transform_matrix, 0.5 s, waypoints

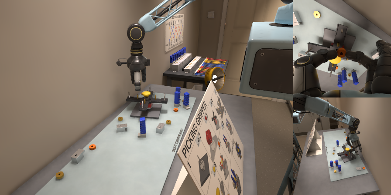R 647 -243 141, 1 1 -100, 49 -87 0, 19, tips 0 -24 158, 30 101 173, 0 18 159, -30 111 168. Camera 173 515 505, 44 -79 -43, -88 -47 -4
matrix: 0.873 0.488 0.008 0.647 0.488 -0.873 0.005 -0.243 0.010 -0.001 -1.000 0.141; gripper: 0.019; thumb: 0.000 -0.024 0.158; index: 0.030 0.101 0.173; middle: 0.000 0.018 0.159; ring: -0.030 0.111 0.168

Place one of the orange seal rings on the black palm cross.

matrix: 0.801 0.598 0.007 0.644 0.598 -0.801 0.006 -0.231 0.010 -0.001 -1.000 0.141; gripper: 0.004; thumb: 0.000 -0.022 0.156; index: 0.030 0.100 0.174; middle: 0.000 0.014 0.158; ring: -0.030 0.112 0.168
